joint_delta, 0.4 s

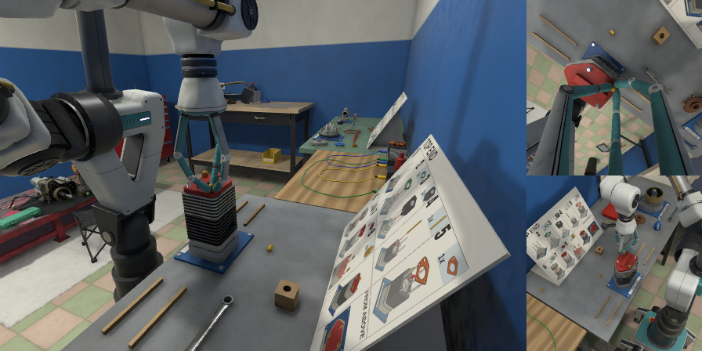R joints 129 36 -94 124 -60 89 -11, 323 -48 183, -1 -1 -100, 13 -99 1, 7, tips 0 -11 197, 12 -1 198, -2 6 196. Torso joints 260. Camera 612 -452 392, -37 86 -36, 92 39 -2

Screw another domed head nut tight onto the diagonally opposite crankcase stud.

R533508463502513480677562t500541478i448478468m540471473
